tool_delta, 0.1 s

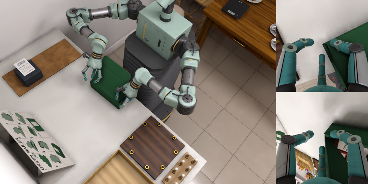R -125 1393 871, -19 87 -45, 91 33 26, 47, tips 0 -32 147, 27 16 147, -27 16 147. L 61 1394 721, -41 87 -26, -76 -17 62, 47, tips 0 31 147, 27 -16 147, -27 -16 146. Base. Camera 1489, 10 86 49, 99 -11 0

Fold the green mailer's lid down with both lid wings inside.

R496483510512500500499t500500500i500500500m500500500 L515513513506512501499t500500500i500500499m500500500 B500500500
